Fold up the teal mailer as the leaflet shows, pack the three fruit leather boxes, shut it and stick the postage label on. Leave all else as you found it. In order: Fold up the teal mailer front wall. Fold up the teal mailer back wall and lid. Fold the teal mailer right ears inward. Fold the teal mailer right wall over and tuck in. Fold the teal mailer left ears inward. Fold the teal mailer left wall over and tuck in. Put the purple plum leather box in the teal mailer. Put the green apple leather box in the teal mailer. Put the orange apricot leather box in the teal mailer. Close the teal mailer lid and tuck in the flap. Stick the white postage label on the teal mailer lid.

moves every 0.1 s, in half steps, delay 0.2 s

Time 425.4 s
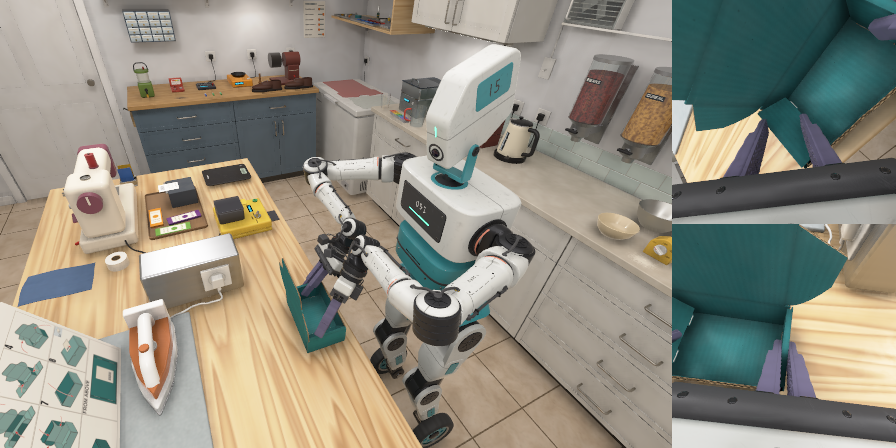C536 R486712442444579475459500591009e491647526 L502705401459583462525550583051e558633359

L496526517498516489500
hold
L496524512506508494500
L500516504502516492500
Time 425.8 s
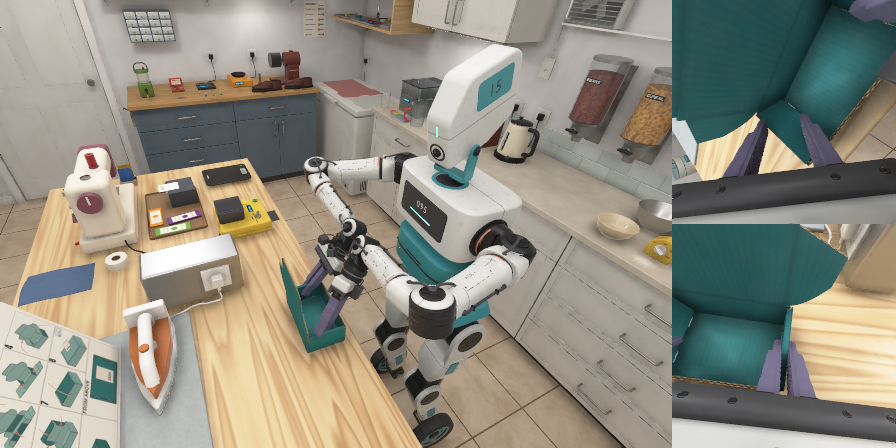C536 R486712442444579475460500591009e491647526 L502706402458581459537557574052e556633362

L504510500499528487500
L507506496494538483500e520478480
L507504493490544480500
L508502490489540483500
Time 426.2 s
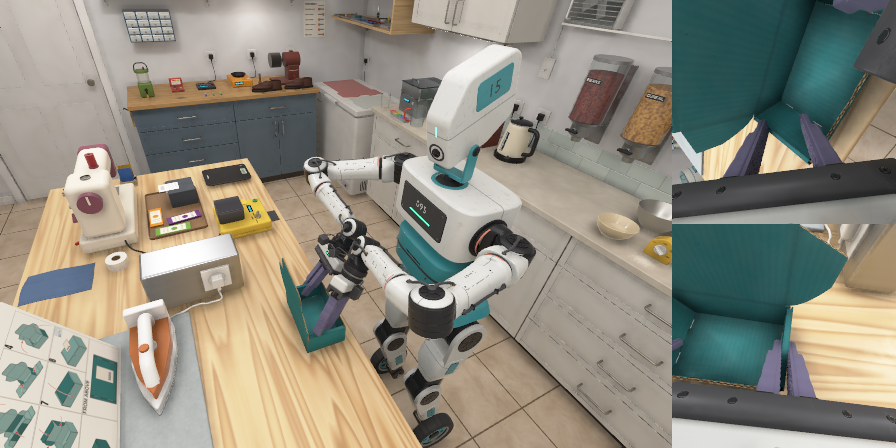C536 R486712442444579475460500591009e491647526 L503707402458582461547557567051e557632361

L508504490491532487500
L506504491495518492500
L505504492
hold
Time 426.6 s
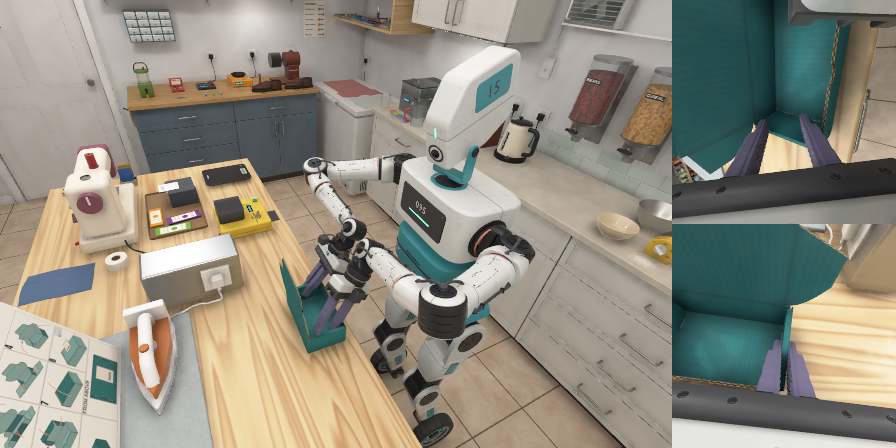C536 R486712442444579475459500591009e491647526 L504706401456583467570555545051e560627358

hold
L503512493
L503520493
L503530493
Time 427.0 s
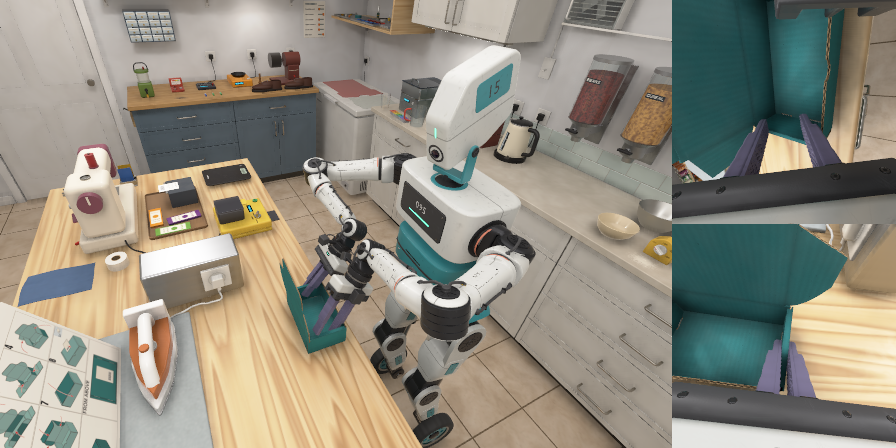C536 R486712442444579474459500591009e491647526 L504706401456584467572555543050e561627357

L503534493
L505534492
hold
hold
